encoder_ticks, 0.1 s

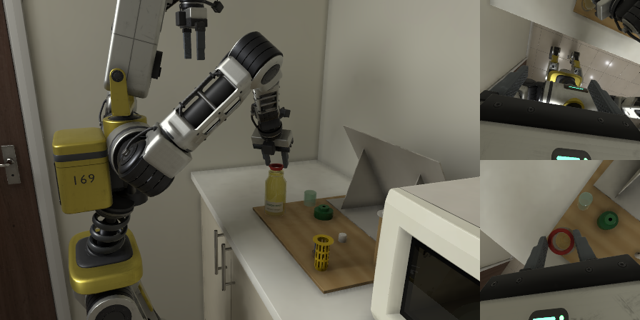R joints 137 12 -133 103 -62 31 30, 480 12 1088, 38 33 -86, 67 -74 0, 47. L joints 170 22 -115 79 -21 115 -124, 256 112 1406, 0 0 -100, 0 -100 0, 110. Torso joints 445. Base. Camera -68 -926 1428, 39 87 -30, 91 -41 1
3607,2184,530,3223,1347,2404,2389,47,3978,2302,737,2950,1811,3357,640,110,445,0,0,2048

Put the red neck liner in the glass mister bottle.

3599,2181,523,3229,1329,2392,2405,42,3978,2302,737,2949,1811,3358,640,110,444,0,0,2048
